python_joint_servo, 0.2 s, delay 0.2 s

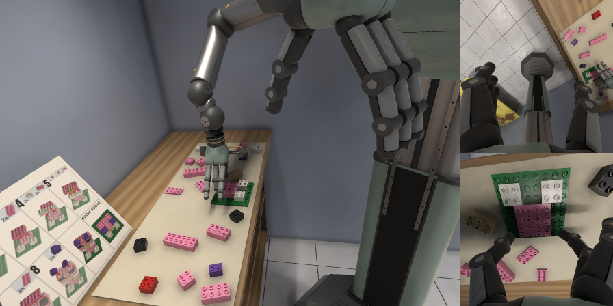R joints 17 83 -60 115 -52 -23 72, 288 -435 60, 0 0 -100, 78 63 -1, 75, tips 0 -47 145, 23 101 130, 0 45 147, -23 102 130. L joints 132 19 -110 114 -69 34 -86, 440 51 453, 0 0 -100, 0 -100 0, 126, tips 0 76 145, 23 -74 147, 0 -74 147, -23 -74 147. Torso joints 885. Base. Camera 673 204 555, -50 -73 -46, -79 60 -11
right.servo_j([0.296, 1.445, -1.049, 1.998, -0.912, -0.405, 1.262])
right.gripper.move(0.075)
right.move_thumb(0.000, -0.047, 0.145)
right.move_index(0.023, 0.101, 0.130)
right.move_middle(0.000, 0.045, 0.147)
right.move_ring(-0.023, 0.102, 0.130)
left.servo_j([2.302, 0.334, -1.922, 1.983, -1.202, 0.592, -1.504])
left.gripper.move(0.126)
left.move_thumb(0.000, 0.076, 0.145)
left.move_index(0.023, -0.074, 0.147)
left.move_middle(0.000, -0.074, 0.147)
left.move_ring(-0.023, -0.074, 0.147)
torso.move(0.885)
base.move(0.000, 0.000, 0.000)

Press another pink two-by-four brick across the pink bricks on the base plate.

right.servo_j([0.298, 1.477, -1.044, 2.016, -0.913, -0.384, 1.234])
right.gripper.move(0.066)
right.move_thumb(0.000, -0.043, 0.145)
right.move_index(0.023, 0.102, 0.130)
right.move_middle(0.000, 0.040, 0.147)
left.servo_j([2.302, 0.334, -1.922, 1.984, -1.202, 0.591, -1.503])
